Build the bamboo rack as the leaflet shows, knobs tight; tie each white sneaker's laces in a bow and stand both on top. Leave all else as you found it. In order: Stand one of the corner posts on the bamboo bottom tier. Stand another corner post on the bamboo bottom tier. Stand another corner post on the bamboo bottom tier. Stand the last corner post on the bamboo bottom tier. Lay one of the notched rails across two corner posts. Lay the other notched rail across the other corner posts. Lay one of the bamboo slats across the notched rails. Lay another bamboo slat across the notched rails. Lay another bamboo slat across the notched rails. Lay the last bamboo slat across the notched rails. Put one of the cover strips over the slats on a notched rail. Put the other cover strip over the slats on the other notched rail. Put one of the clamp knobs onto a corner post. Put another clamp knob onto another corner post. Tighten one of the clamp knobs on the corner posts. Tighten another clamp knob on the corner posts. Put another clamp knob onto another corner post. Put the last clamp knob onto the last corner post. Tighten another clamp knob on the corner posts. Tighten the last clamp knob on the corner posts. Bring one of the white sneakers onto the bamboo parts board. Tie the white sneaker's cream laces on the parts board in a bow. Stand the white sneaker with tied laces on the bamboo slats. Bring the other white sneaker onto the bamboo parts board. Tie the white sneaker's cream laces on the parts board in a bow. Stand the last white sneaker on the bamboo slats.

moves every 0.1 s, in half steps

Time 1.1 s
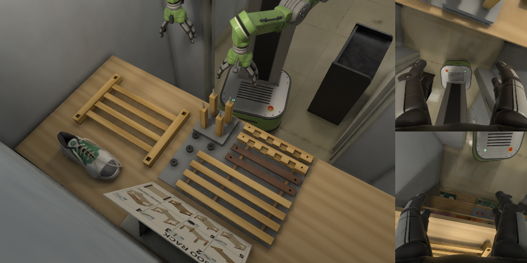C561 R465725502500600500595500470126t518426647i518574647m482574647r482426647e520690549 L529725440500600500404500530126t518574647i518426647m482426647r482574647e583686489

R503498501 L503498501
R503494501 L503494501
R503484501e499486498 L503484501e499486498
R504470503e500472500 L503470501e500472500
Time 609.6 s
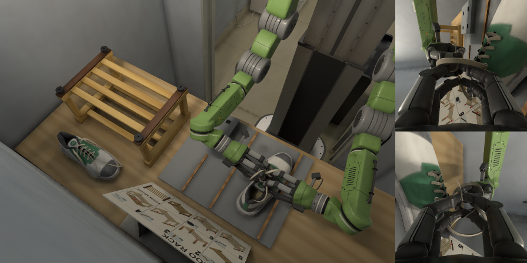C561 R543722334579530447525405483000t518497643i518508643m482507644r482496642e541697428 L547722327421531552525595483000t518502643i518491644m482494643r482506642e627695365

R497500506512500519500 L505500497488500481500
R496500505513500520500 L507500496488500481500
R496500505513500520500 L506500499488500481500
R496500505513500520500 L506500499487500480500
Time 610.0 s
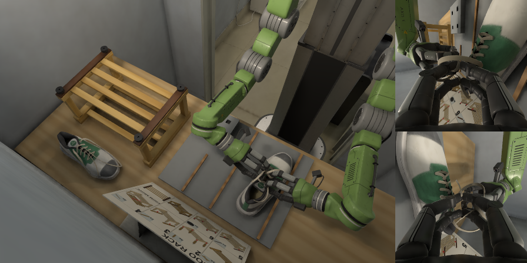C561 R542722334574546451538411475000t518497643i518508643m482507644r482496642e541696428 L548723327426546549538589475000t518502643i518491644m482494643r482506642e627694366

R497502506512500519500 L504500498487500480500
R497500506512500519500 L504500498488500481500
R497500504512500519500 L504500500488502481500
R499500503506500512500 L504498500492502488500
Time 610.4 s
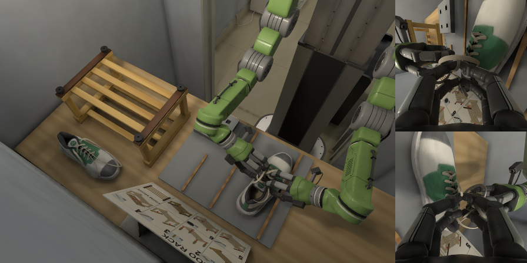C561 R541723335568558455549419468000t518497643i518508643m482507644r482496642e542694427 L548724326432558545549581468000t518502644i518491644m482494643r482506642e625693367

hold
R499498503
hold
R499498503501500502500e498510496 L503500501499500498500e499512498
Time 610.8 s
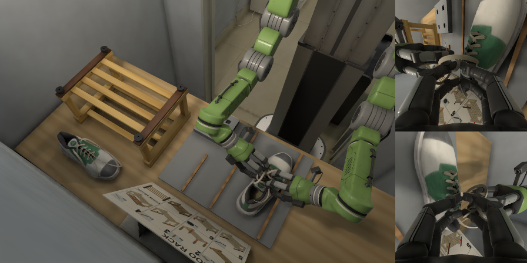C561 R541724335566562456551421466000t518497643i518508643m482507644r482496642e543694427 L549723326435562544551579466000t518502644i518491644m482494643r482506642e625693367

R496500505505500506500 L504500500495500494500e495510496
R495502507508500512500 L508500498492500488500e494502497
R492500506510500515500 L509498495491500487500e494492497
R493504508509500513500e499494494 L512504496491500487500e495492498
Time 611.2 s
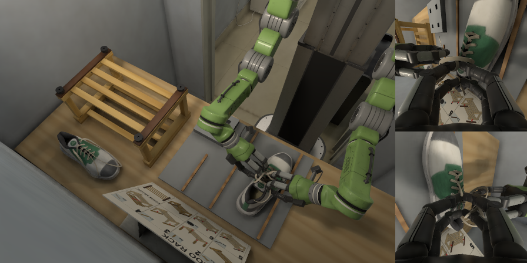C561 R540724336561568460557427462000t518497643i518508643m482507644r482496642e543694426 L550724325439568540557573462000t518502644i518491644m482494643r482506642e625694367

R493502508506500512500 L512504496491500487500
R493504508506500511500 L510504497494500488500
R494500505504500507500 L505500497
hold
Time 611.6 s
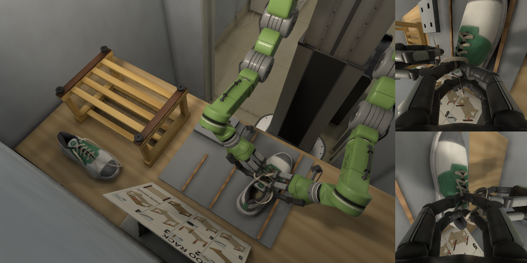C561 R538725337556574463562433459000t518497643i518508643m482507644r482496642e543694425 L551725324444574537562567459000t518502644i518491644m482494643r482506642e624693367

hold
hold
R497500504501500502500 L506500499497500499500
R493502508502500504500 L510502497496500497500
R491502509502500504500 L512502496498500496500
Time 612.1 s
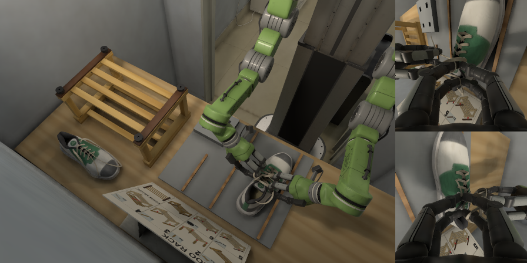C561 R538725337555575463563434459000t518497643i518508643m482507644r482496642e543694425 L552725324445575536562566458000t518502644i518491644m482494643r482506642e624693367

R491502509502500504500 L512502496498500496500
R494500505 L509500495
hold
hold
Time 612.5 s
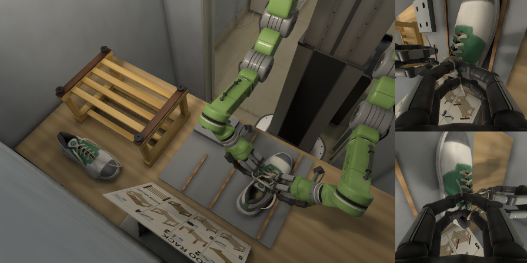C561 R536726338554577464564436458000t518497643i518508643m482507644r482496642e543693425 L553726323446577535564564458000t518502644i518491644m482494643r482505642e624693367

hold
hold
hold
hold
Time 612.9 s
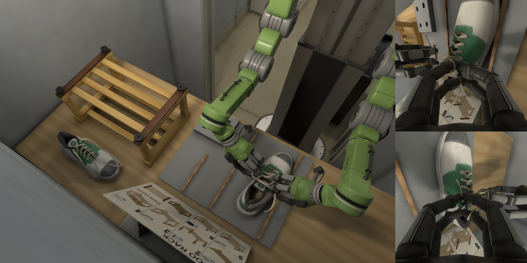C561 R536726338553577464564436458000t518497643i518508643m482507644r482496642e543693425 L553726323446577535564564457000t518502644i518491644m482494643r482505642e624693367

hold
hold
hold
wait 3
R497502504 L503500501499500498500
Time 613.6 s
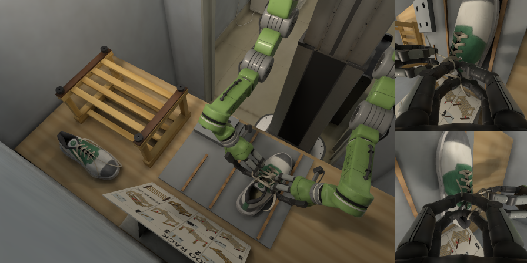C561 R536726338553577464564436458000t518497643i518508643m482507644r482496642e543693425 L553726323446577535564564457000t518502644i518491644m482494643r482505642e624693367

R496506505501500502500 L504504500
R495506507 L506506499499500498500
R497506506501502502500 L505506497
R496506505501502502500 L505506497499500498500
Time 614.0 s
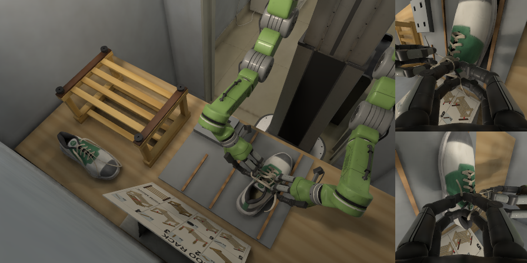C561 R536727339553577465565437457000t518497643i518508643m482507644r482496642e543694426 L554727322447578535565563457000t518502644i518491644m482494643r482505642e624693367

R496506505501500502500 L508506498
R494506505501500502500 L508506498497500499500
R494506505501500502500 L506506499497500499500
R496504505501500502500
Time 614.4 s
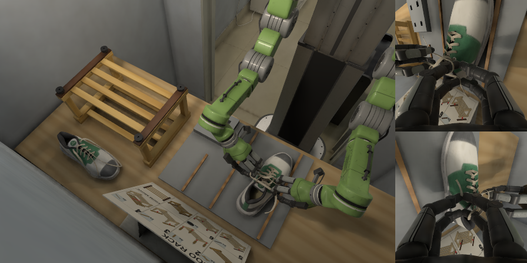C561 R535729339552578466565438457000t518497643i518508643m482507644r482496642e543694425 L555729322448579534565562456000t518502643i518491644m482494643r482505642e624693367

R497500504
hold
hold
R500498504500512500500 L502498499500512500500
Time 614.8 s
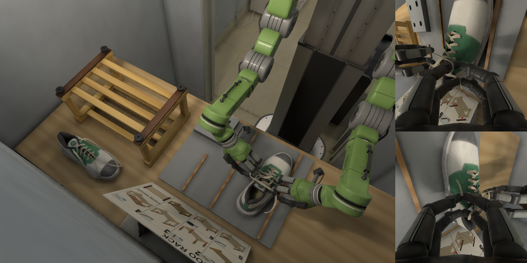C561 R535729339551579466566439456000t518497643i518508643m482507644r482496642e543694425 L555729322448579534566562456000t518502643i518491644m482494643r482505642e624693367

R501498506500522500500 L501498497500522500500
R503498505500528500500 L501498497500528500500
R503498505498528501500 L499498498500528500500
R503498505497528499500 L499498498500528500500
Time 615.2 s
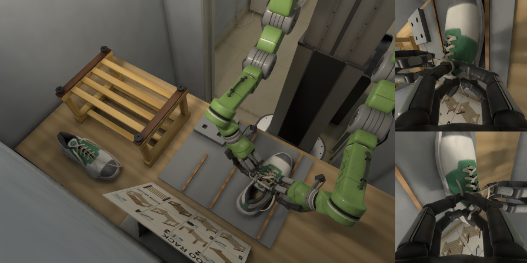C561 R535729340543579457556439444000t518497643i518508643m482507644r482496642e547696431 L554729322456579543556561444000t518502643i518490644m482494643r482505642e621690362

R503498505499528498500 L499498498500528500500
R503498505500528500500 L499498498500528500500
R503500505500528500500 L499498498500528500500
R503500505500528500500 L500498500500528500500
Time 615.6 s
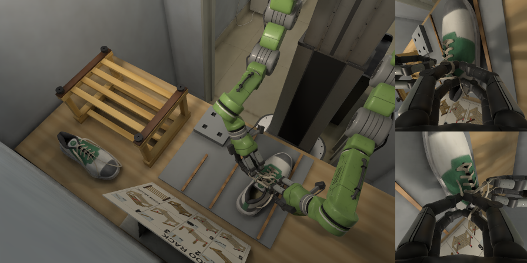C561 R536729340534579449544439434000t518497643i518508643m482507644r482496642e551698437 L554729321466579551543561434000t518502643i518490644m482494643r482505642e616686356

R503498505500528500500 L500498500499528498500
R503498505498528501500 L499498498499528498500
R503498505497530499500 L499498498500528500500
R503500505497528499500 L500498500500528500500
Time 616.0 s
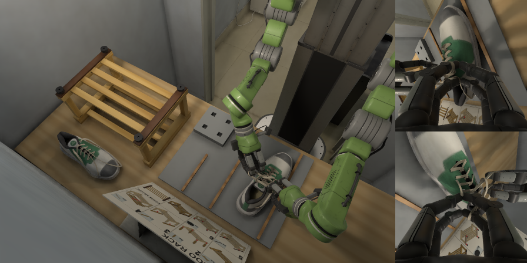C561 R537729340523579443530438427000t518497643i518508643m482507644r482496642e554699442 L553729321477579557530561427000t518502643i518490644m482494643r482505642e611681351

R503500505500526500500 L500498500500528500500
R500498504500518500500 L502498499500518500500
hold
hold
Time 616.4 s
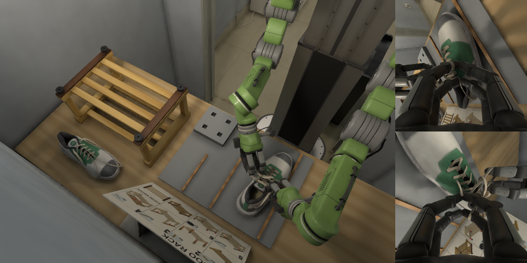C561 R537729340517579441523438424000t518497643i518508643m482507644r482496642e556700445 L553729321482579559523561424000t518502643i518491644m482494643r482505642e607677348

hold
Lm500499503r500502503
hold
Lm500499503r500502503
Lr500501502
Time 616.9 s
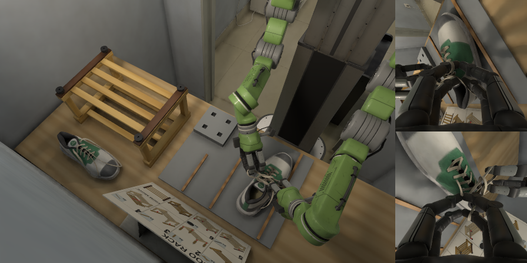C561 R537729340517579441522438424000t518497643i518508643m482507643r482496642e556700445 L553729321483579559523561424000t518502644i518491644m482492646r482508646e608677348

hold
hold
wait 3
Rt501495503i500499502
hold
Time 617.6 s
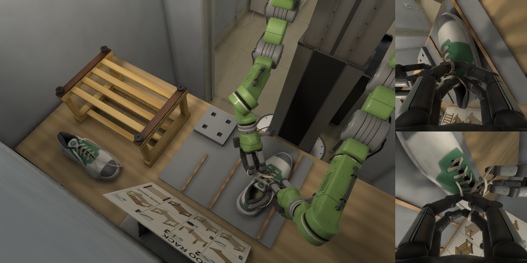C561 R537729340517579441522438424000t518495645i518509645m482507643r482496642e556700445 L553729321483579559523561424000t518502644i518491644m482492647r482508647e608677348

Ri500500503
hold
hold
hold
